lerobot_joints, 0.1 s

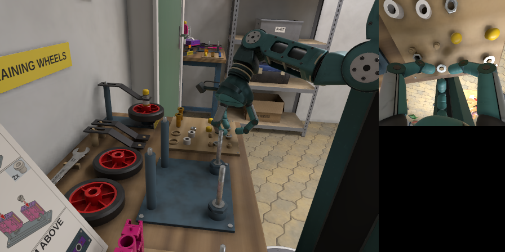R joints 79 -3 101 41 -98 93, 205 -255 19, 0 0 -100, -97 -24 0, 30, tips 0 -24 136, 20 11 136, -20 11 137. Torso joints 815. Base. Camera 615 217 329, -46 -78 -43, -87 49 4
{"j1.pos": 78.5, "j2.pos": -3.4, "j3.pos": 101.2, "j4.pos": 40.7, "j5.pos": -97.8, "j6.pos": 93.1, "grip.pos": 20, "thumb_x.pos": 0.0, "thumb_y.pos": -23.6, "thumb_z.pos": 136.4, "index_x.pos": 19.9, "index_y.pos": 11.5, "index_z.pos": 136.1, "middle_x.pos": -19.8, "middle_y.pos": 11.4, "middle_z.pos": 136.5, "t1.pos": 814.7, "forward.pos": 0.0, "left.pos": 0.0, "turn_left.pos": 0.0}

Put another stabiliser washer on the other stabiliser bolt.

{"j1.pos": 78.5, "j2.pos": -3.2, "j3.pos": 98.7, "j4.pos": 40.5, "j5.pos": -95.9, "j6.pos": 91.6, "grip.pos": 20, "thumb_x.pos": 0.0, "thumb_y.pos": -23.2, "thumb_z.pos": 136.4, "index_x.pos": 19.9, "index_y.pos": 11.6, "index_z.pos": 136.0, "middle_x.pos": -19.8, "middle_y.pos": 11.6, "middle_z.pos": 136.4, "t1.pos": 814.7, "forward.pos": 0.2, "left.pos": 0.0, "turn_left.pos": 0.0}
